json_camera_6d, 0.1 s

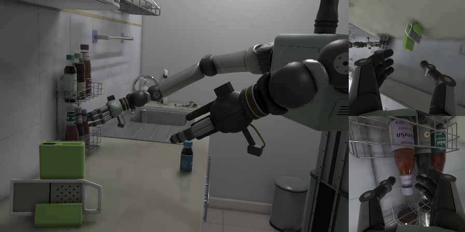R -367 7 1441, -88 36 -30, 39 20 -90, 45, tips 0 -35 144, 23 32 147, 0 28 146, -23 26 146. L 29 31 690, -72 35 61, -53 29 -80, 60, tips 0 40 145, 23 -37 146, 0 -38 147, -23 -38 146. Base. Camera 502, 6 -97 -22
{"right": {"position": [-0.367, 0.007, 1.441], "rotation": [0.269, 0.909, 0.317, 0.386, 0.199, -0.901], "gripper": 0.045, "thumb": [0.000, -0.035, 0.144], "index": [0.023, 0.032, 0.147], "middle": [0.000, 0.028, 0.146], "ring": [-0.023, 0.026, 0.146]}, "left": {"position": [0.029, 0.031, 0.690], "rotation": [0.452, 0.892, 0.021, -0.533, 0.288, -0.796], "gripper": 0.060, "thumb": [0.000, 0.040, 0.145], "index": [0.023, -0.037, 0.146], "middle": [0.000, -0.038, 0.147], "ring": [-0.023, -0.038, 0.146]}, "base": [0.000, 0.000, 0.000]}

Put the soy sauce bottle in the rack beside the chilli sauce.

{"right": {"position": [-0.337, 0.003, 1.453], "rotation": [0.269, 0.910, 0.317, 0.387, 0.199, -0.900], "gripper": 0.049, "thumb": [0.000, -0.036, 0.145], "index": [0.023, 0.032, 0.147], "middle": [0.000, 0.031, 0.146], "ring": [-0.023, 0.032, 0.146]}, "left": {"position": [0.029, 0.031, 0.690], "rotation": [0.451, 0.892, 0.020, -0.532, 0.288, -0.796], "gripper": 0.060, "thumb": [0.000, 0.039, 0.145], "index": [0.023, -0.038, 0.146], "middle": [0.000, -0.039, 0.146], "ring": [-0.023, -0.038, 0.146]}, "base": [0.000, 0.000, 0.000]}
